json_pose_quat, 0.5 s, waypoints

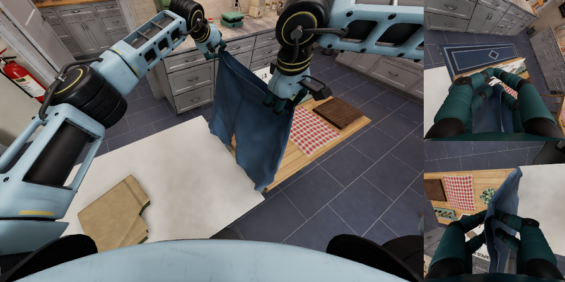R 442 -201 488, 16 -28 -95, -48 82 -33, 0, tips 18 -12 128, 19 5 127, -19 8 128, -19 -8 128. L 746 -21 515, 69 -38 -62, 6 -82 56, 0, tips 19 4 131, 19 -6 132, -19 -9 130, -19 4 131. Base. Head 0 54. Camera 128 -1 761, 58 0 -81, 0 -100 0
{"right": {"position": [0.442, -0.201, 0.488], "rotation": [0.043, -0.258, 0.952, -0.159], "gripper": 0.000, "thumb": [0.018, -0.012, 0.128], "index": [0.019, 0.005, 0.127], "middle": [-0.019, 0.008, 0.128], "ring": [-0.019, -0.008, 0.128]}, "left": {"position": [0.746, -0.021, 0.515], "rotation": [0.264, 0.891, 0.136, 0.345], "gripper": 0.000, "thumb": [0.019, 0.004, 0.131], "index": [0.019, -0.006, 0.132], "middle": [-0.019, -0.009, 0.130], "ring": [-0.019, 0.004, 0.131]}, "base": [0.000, 0.000, 0.000], "head": [0.000, 0.949]}

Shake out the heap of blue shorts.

{"right": {"position": [0.441, -0.202, 0.488], "rotation": [0.041, -0.258, 0.952, -0.159], "thumb": [0.019, 0.007, 0.118], "index": [0.019, -0.020, 0.110], "middle": [-0.019, -0.020, 0.110], "ring": [-0.019, 0.021, 0.109]}, "left": {"position": [0.747, -0.020, 0.515], "rotation": [0.263, 0.890, 0.137, 0.346], "thumb": [0.019, -0.021, 0.114], "index": [0.019, 0.032, 0.102], "middle": [-0.019, 0.024, 0.107], "ring": [-0.019, -0.032, 0.103]}, "head": [-0.002, 0.948]}
